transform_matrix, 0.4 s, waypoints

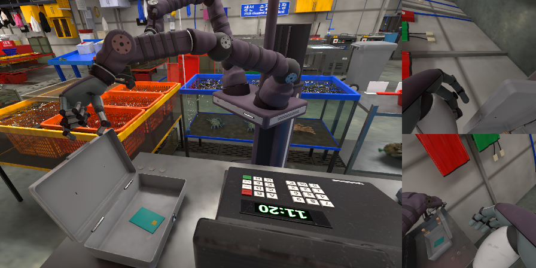R 566 -111 364, -1 87 -50, 99 -6 -12, 114, tips 15 -24 137, 21 109 141, 4 109 141, -13 110 136, -28 111 118. L 887 252 237, 27 64 -72, -83 53 16, 35, tips 15 -6 129, 15 -78 130, 7 -35 80, -9 -32 70, -22 -32 63. Camera 857 771 476, -44 -75 -49, -85 52 -4
right matrix: 0.134 0.991 -0.005 0.566 0.494 -0.062 0.867 -0.111 0.859 -0.118 -0.498 0.364; gripper: 0.114; thumb: 0.015 -0.024 0.137; index: 0.021 0.109 0.141; middle: 0.004 0.109 0.141; ring: -0.013 0.110 0.136; little: -0.028 0.111 0.118
left matrix: -0.486 -0.832 0.267 0.887 -0.555 0.530 0.641 0.252 -0.675 0.164 -0.719 0.237; gripper: 0.035; thumb: 0.015 -0.006 0.129; index: 0.015 -0.078 0.130; middle: 0.007 -0.035 0.080; ring: -0.009 -0.032 0.070; little: -0.022 -0.032 0.063

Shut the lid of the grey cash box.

right matrix: 0.133 0.991 -0.005 0.566 0.495 -0.062 0.867 -0.111 0.859 -0.118 -0.498 0.364
left matrix: -0.501 -0.818 0.281 0.882 -0.528 0.546 0.650 0.257 -0.685 0.177 -0.706 0.197; gripper: 0.036; thumb: 0.015 -0.005 0.129; middle: 0.007 -0.035 0.079; little: -0.022 -0.032 0.062
